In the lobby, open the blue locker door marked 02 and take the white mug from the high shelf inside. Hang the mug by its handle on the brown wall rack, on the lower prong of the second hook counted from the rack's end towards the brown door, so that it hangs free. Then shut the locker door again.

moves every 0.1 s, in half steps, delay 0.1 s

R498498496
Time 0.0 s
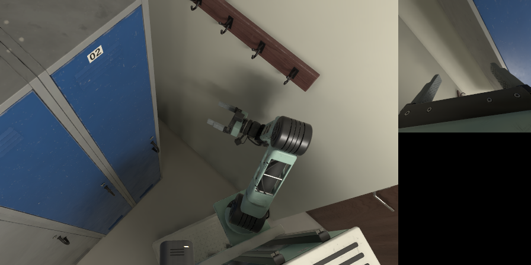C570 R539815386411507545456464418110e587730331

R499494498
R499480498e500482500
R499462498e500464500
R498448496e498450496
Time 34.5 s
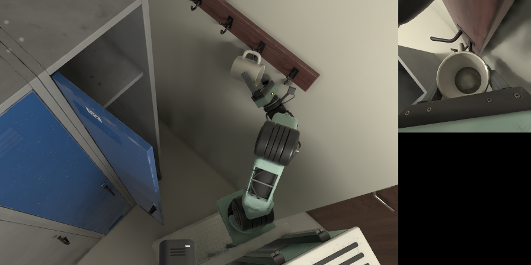C570 R563750400440466572556546569079e567703315

R504508498502502486500
R502508499501502493500
R501508497
R499508498
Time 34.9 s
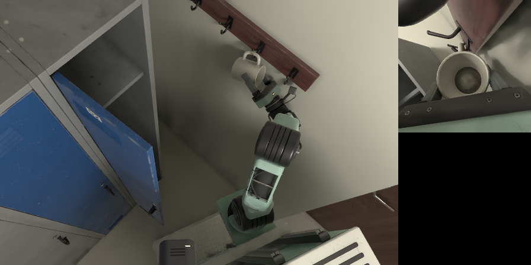C570 R564752401439469573560542568079e567703316

R498496496
hold
hold
hold
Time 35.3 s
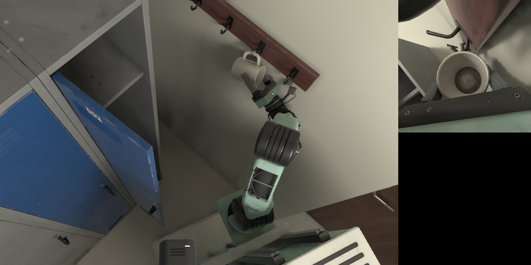C570 R564752401439470573560542568079e567703316

hold
hold
R500498496502500499522
hold
R500498496500500500500
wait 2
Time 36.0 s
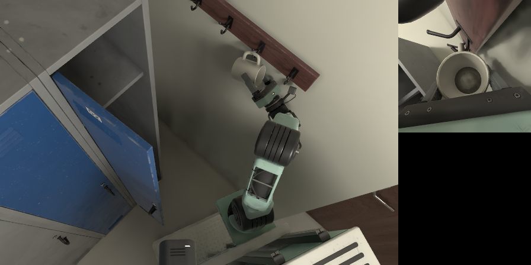C570 R564752401438470573560541568101e567703316

hold
R496500495
R501506488
R506514480
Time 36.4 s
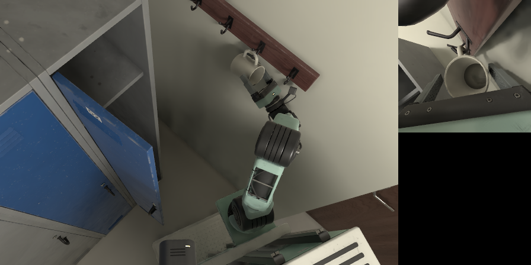C570 R564753400439470573560542568102e567703316

R512520473
R512524468
R514524467
R514524467
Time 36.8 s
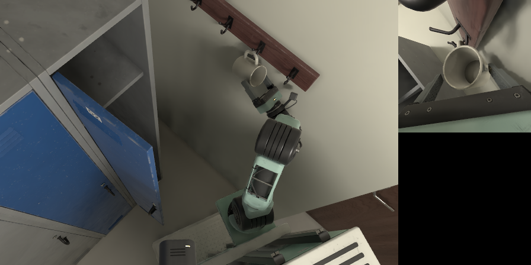C570 R566757395439470573560542568101e568705319

R513522470e519506513
R512520473e526504508
R507512481e521502503
R502504490
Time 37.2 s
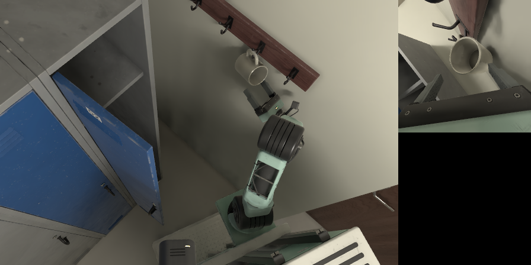C570 R569762390439470573560542568101e572705321

hold
hold
hold
R474508496493494494500
R445520494487490491500
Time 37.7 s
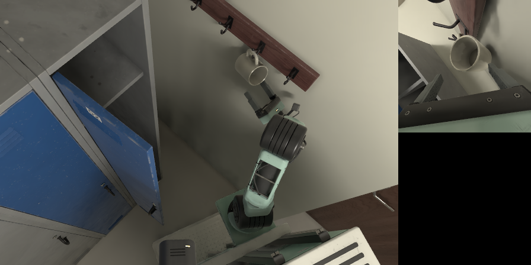C570 R569762390438470573560542568101e572705320

R413530493480484485500
R400536493475480483500
R392538490471478480500
R389536489471478480497
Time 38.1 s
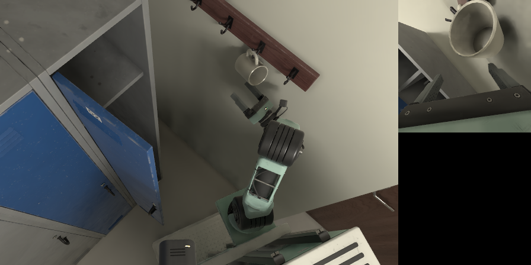C570 R552769389428487568556546568101e568702313

R391514488474478477500
R397488486478478475491
R410452482483480473500
R425426481488484473485
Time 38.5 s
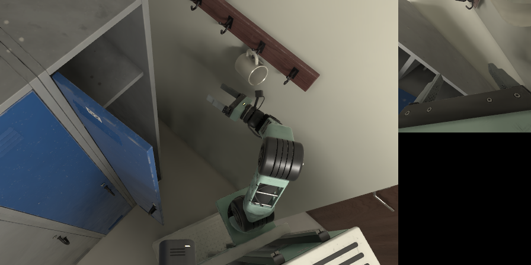C570 R530770387418511556554549569099e569698297

R441406481492486473500
R447400480495488474494
R449398484496488473500
R449400484495488474493
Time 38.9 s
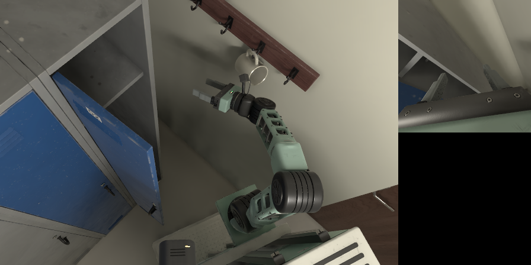C570 R517750383417531546556542572080e577698279

R449400484495488476500
R450400481495488476494
R448400482495486476500
R450402483495488474494
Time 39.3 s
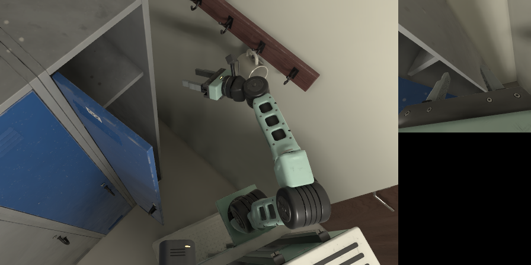C570 R507729380420547538556534576067e577698276

R451404480495488474500
R453402475495488476492
R456402465495488476500
R461404452496490477492
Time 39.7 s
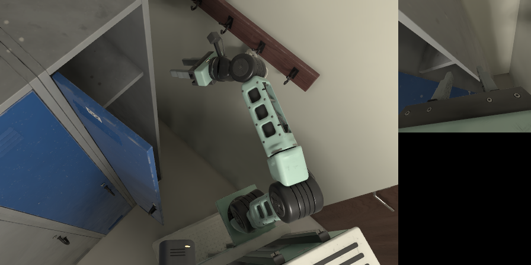C570 R498712377426560530555528579053e571697283

R468408435497492479500
R476418423498494481492
R486428407501498482500
R496440399501500484493
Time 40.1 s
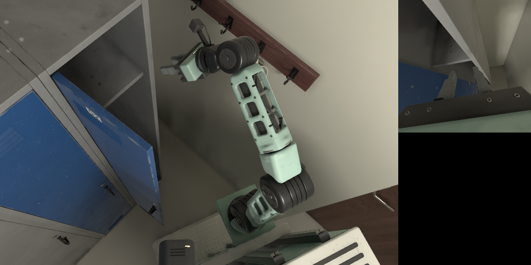C570 R492693362436572526555520581037e568697286

R505450390501500488500
R508460387502502490493
R511466385502504490500
R514468386502504490493
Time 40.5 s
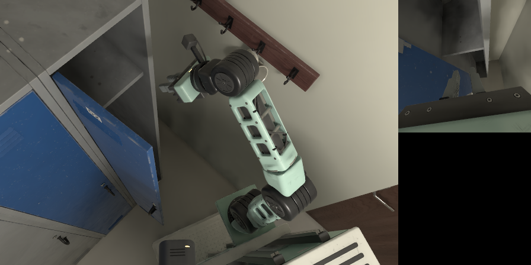C570 R493685342441576528558515580023e571697279

R514470386501504493500
R514470386501504493493
R514470386503504492500
R514470386503504492497
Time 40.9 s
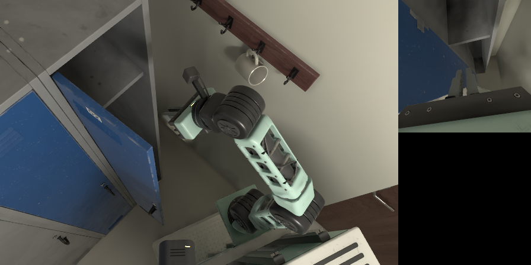C570 R496679320447579530561511579009e574698273

R512470387503504492500
R505472390506506493495
R487478400515508500500
R468482411525510506500
